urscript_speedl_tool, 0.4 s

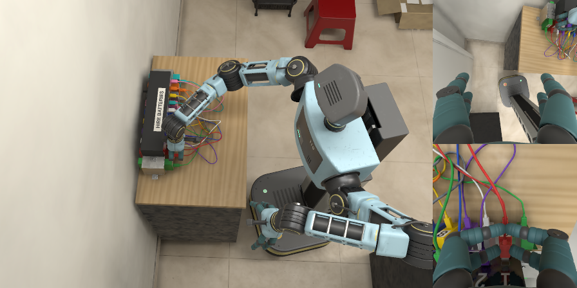R -173 1550 647, -3 100 0, -4 0 -100, 0, tips 19 -6 108, 19 7 108, -19 14 108, -19 -13 108. L 118 1282 282, -33 93 14, -1 -15 99, 112, tips 19 66 131, 19 -66 131, -19 -66 131, -19 66 131. Base. Camera 2435, -1 92 40, 100 1 0

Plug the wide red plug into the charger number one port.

speedl(in_tool([-0.016, 0.002, 0.002, 0.00, 0.00, 0.00]), a=5) # right
rq_move(255) # right
set_thumb([0.000, 0.005, -0.004]) # right
set_index([0.000, -0.009, -0.008]) # right
set_middle([0.000, -0.006, -0.006]) # right
set_ring([0.000, 0.008, -0.006]) # right
speedl(in_tool([0.000, 0.000, 0.000, 0.00, 0.00, 0.00]), a=5) # left
rq_move(0) # left
set_thumb([0.000, 0.000, 0.000]) # left
set_index([0.000, 0.000, 0.000]) # left
set_middle([0.000, 0.000, 0.000]) # left
set_ring([0.000, 0.000, 0.000]) # left
set_base([0.000, 0.000, 0.000])
